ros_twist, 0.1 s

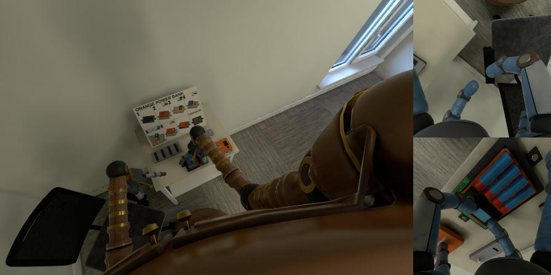R 537 -150 29, 0 0 -100, 100 9 0, 36, tips 0 -28 163, 132 0 168, 0 28 163, -132 0 168. L 447 232 108, 0 0 -100, -100 -9 0, 26, tips 0 23 163, 146 0 157, 0 -23 163, -146 0 158. Base. Camera 96 -24 1086, 45 -18 -87, -37 -93 0

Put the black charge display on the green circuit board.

right_twist: {linear: {x: 0.002, y: -0.003, z: 0.030}, angular: {x: 0.00, y: 0.00, z: 0.00}}
right_gripper: {position: 0.041}
right_thumb: {thumb_x: 0.000, thumb_y: 0.000, thumb_z: 0.000}
right_index: {index_x: 0.038, index_y: 0.000, index_z: -0.027}
right_middle: {middle_x: 0.000, middle_y: 0.000, middle_z: 0.000}
right_ring: {ring_x: -0.045, ring_y: 0.000, ring_z: -0.031}
left_twist: {linear: {x: 0.000, y: 0.000, z: 0.000}, angular: {x: 0.00, y: 0.00, z: 0.00}}
left_gripper: {position: 0.026}
left_thumb: {thumb_x: 0.000, thumb_y: 0.000, thumb_z: 0.000}
left_index: {index_x: 0.000, index_y: 0.000, index_z: 0.000}
left_middle: {middle_x: 0.000, middle_y: 0.000, middle_z: 0.000}
left_ring: {ring_x: 0.000, ring_y: 0.000, ring_z: 0.000}
cmd_vel: {linear: {x: 0.000, y: 0.000}, angular: {z: 0.00}}
